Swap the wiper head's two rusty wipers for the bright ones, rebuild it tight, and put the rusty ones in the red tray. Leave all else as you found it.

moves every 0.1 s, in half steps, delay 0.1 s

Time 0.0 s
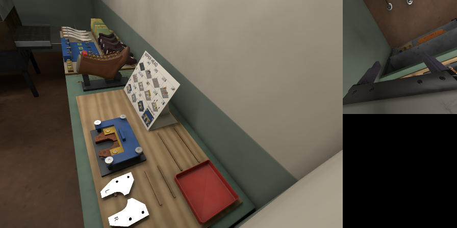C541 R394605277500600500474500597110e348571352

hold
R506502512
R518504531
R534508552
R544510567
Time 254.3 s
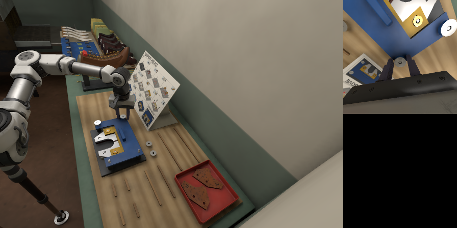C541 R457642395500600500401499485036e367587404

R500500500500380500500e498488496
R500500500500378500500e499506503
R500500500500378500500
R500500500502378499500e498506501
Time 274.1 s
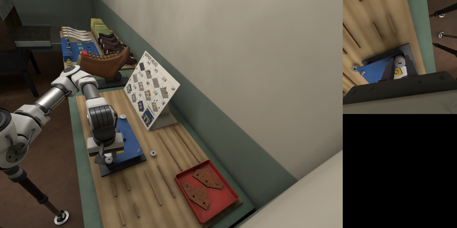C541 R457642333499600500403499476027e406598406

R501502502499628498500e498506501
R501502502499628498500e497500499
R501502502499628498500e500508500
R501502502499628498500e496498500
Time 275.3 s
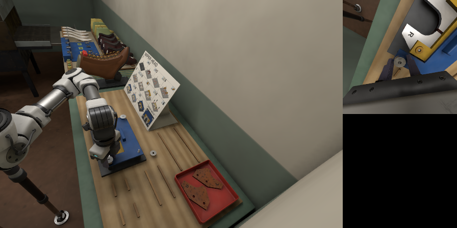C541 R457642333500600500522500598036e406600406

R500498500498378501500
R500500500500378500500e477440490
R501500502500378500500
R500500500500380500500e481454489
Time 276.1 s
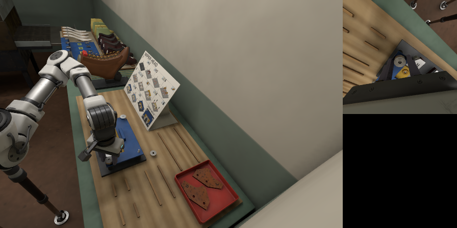C541 R457642334500600500401500510036e400582403

R500500500500378500500e500500500
R500500500499378498500e496498500
R500500500499378498500e496502502
R500500500500378500500e497494499
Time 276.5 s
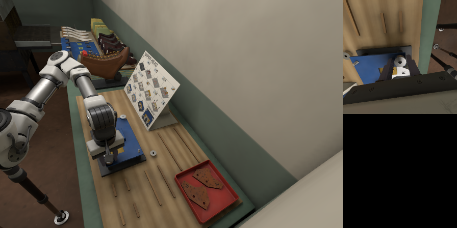C541 R457642333500600500427500431036e400582403

R500500500498380501500e500502500
R500500500498380501500e502510504
R500500500500378500500e500500500
R500500500500378500500e502500499
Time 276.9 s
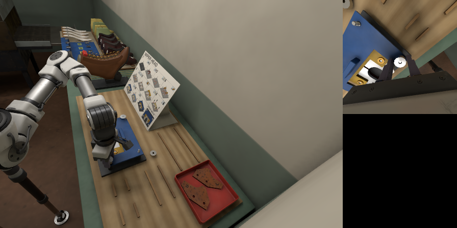C541 R457642333500600500493500400036e399583404

R500500500500378500500e499496498
R500500500500378500500e500500500
R500500500500386500464e499496498
R500500500500424500500
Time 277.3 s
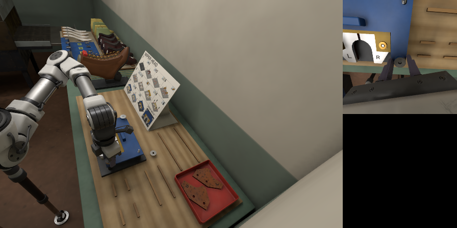C541 R457642334500600500578500438036e399582403

R500500500500466500500
hold
hold
hold
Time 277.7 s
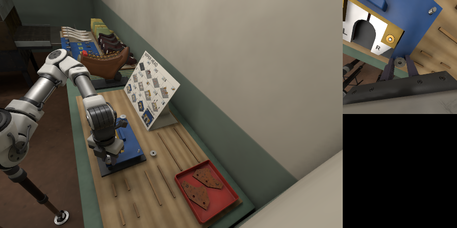C541 R457642333500600500595500468027e399581403

hold
hold
R500500500500548500500e512534510
R500500500500598500500
R500500500500622500500
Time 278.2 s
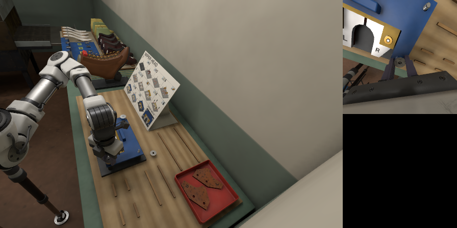C541 R457642333500600500591500458027e400583404

R500500500500624500500
R500500500500624500500e526562507
R500500500500624500500e521550505
R500500500500624500500e510522502
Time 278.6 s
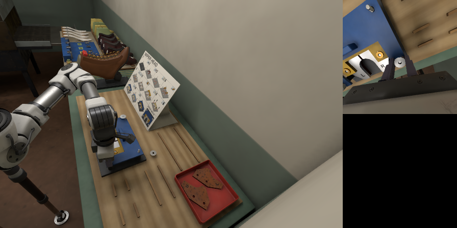C541 R457642333500600500516500401027e404596406

R500500500500626500500e500498500
R500500500500626500500e500498500
R498500501500624500500e496498502
R498500501499624498500e500508500
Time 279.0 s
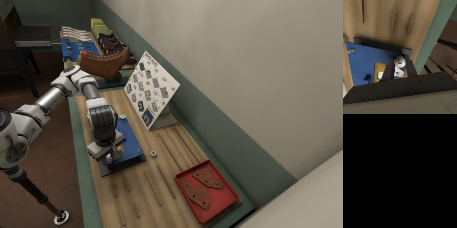C541 R457642333499600500434499425027e406598406

R500500500499624498500e496502502
R501500502499624498500e500506500
R501500502501624497500e496494500
R501500502501626497500e502506499
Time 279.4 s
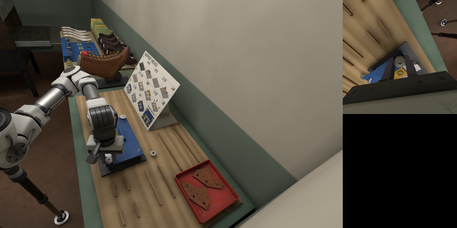C541 R457642333499600500400499502027e406599406

R501500502499626498500e496498500
R501500502499624498500e498506501
R501500502499624498500e496496500
R501500502499624498500e500506500
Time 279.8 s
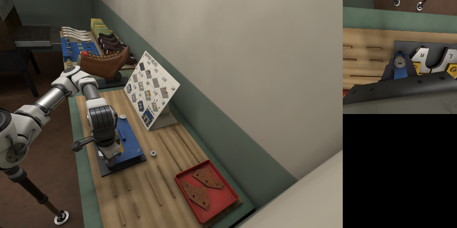C541 R457642333499600500438499578027e406599406

R503500501499624498500e497496499
R503500501499624498500
R503500501499618498510e496502502
R502500499499578498509e492492502
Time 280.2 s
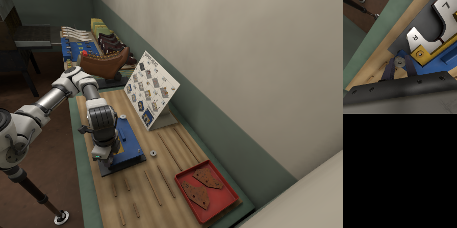C541 R457642334499600500520500598027e406599406

R502500499499526498500
R502500499499460498500
R502500499499410498500e482458496
R500500500500384500500
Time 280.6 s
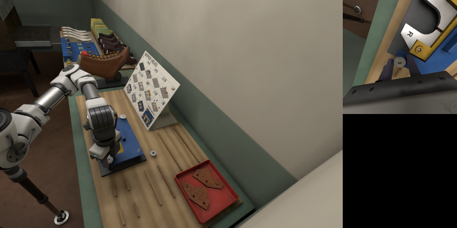C541 R457642333500600500524500597036e405597406

R498500501498378501500e474438489
R501500502498378501500
R500500500500378500500e485462492
R500500500500380500500e493480495
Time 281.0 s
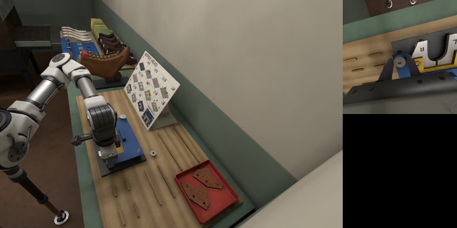C541 R457642334500600500443500582036e400585404

R500500500500380500500e498500501
R500500500500378500500e497494499
R500500500500378500500e497502504
R500500500500378500500e498500501
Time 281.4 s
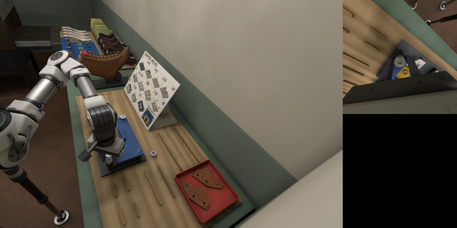C541 R457642333500600500401500510036e400583403

R500500500500378500500e500500500
R500500500500378500500e499502503
R500500500500378500500e496492500
R500500500500380500500e498500501
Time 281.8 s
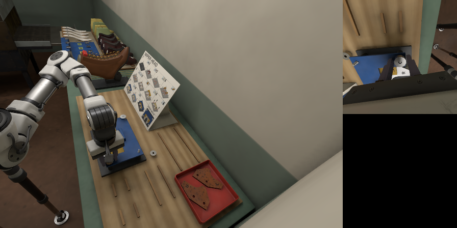C541 R457642334500600500427500432036e400582403

R500500500500380500500e503506501
R500500500500378500500e499504503
R500500500500378500500e499504503
R500500500500378500500e497496499
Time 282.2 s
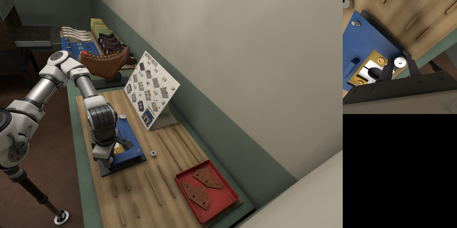C541 R457642334499600500504500400036e400583403

R500500500500378500500e501504502
R500500500500378500500e500500500
R499500498500386500464e500500500
R500500500500424500500
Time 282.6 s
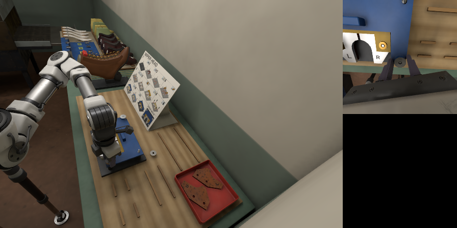C541 R457642334500600500571500429036e400583403

R500500500500466500500
hold
hold
hold
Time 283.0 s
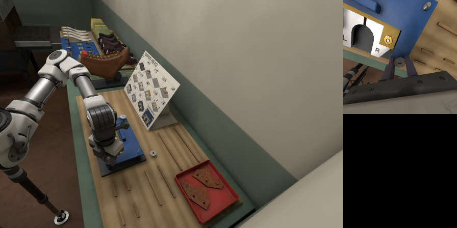C541 R457642333500600500591500458027e399582403

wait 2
R500500500500546500500
R500500500500592500500e519552515
R500500500500618500500
R500500500500618500500
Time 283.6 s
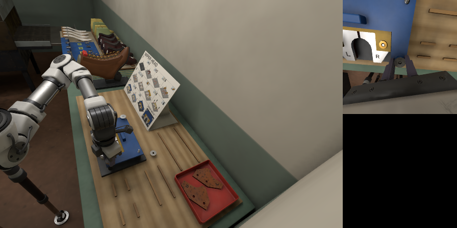C541 R457642333500600500567500425027e401586404

R500500500500618500500
R500500500500618500500e520556508
R500500500500618500500e511528503
R500500500499618498500e504516500
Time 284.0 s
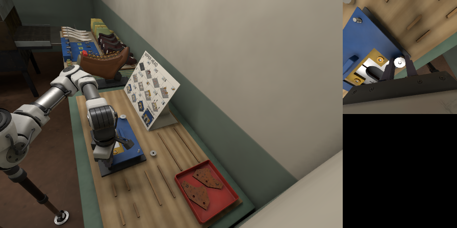C541 R457642333499600500489500401027e405598406

R500500500499618498500e496496500
R500500500499620498500e500506500
R500500500500620500500e496494502
R500500500499618498500e500506500
